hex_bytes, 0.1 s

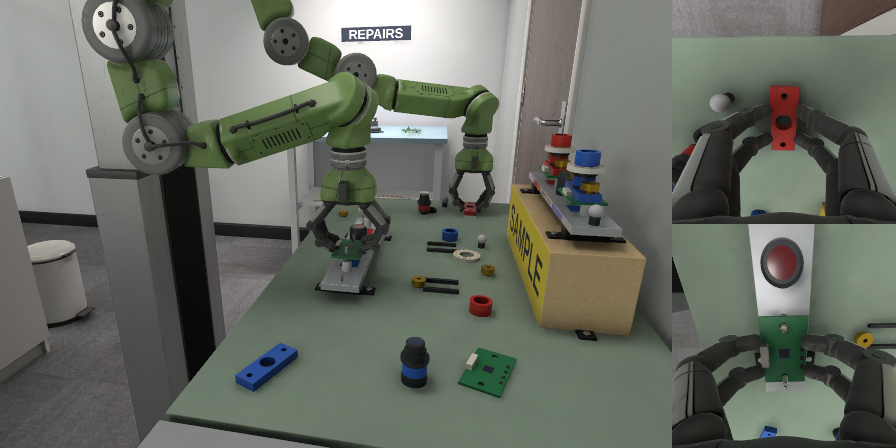R 19 308 758, 1 100 3, 98 0 -22, 38, tips 18 -29 132, 18 24 129, -18 29 131, -18 -29 131. L 343 348 1149, 0 100 0, 97 0 -25, 25, tips 19 20 146, 18 -21 146, -18 -21 146, -18 20 146. Base. Camera 366, -1 33 95, 100 2 0

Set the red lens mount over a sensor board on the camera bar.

7F9801815800800800B5380080080080080080080081E80B8007F1805800800800800800800EA4800800800800800800800800800800800800800800800
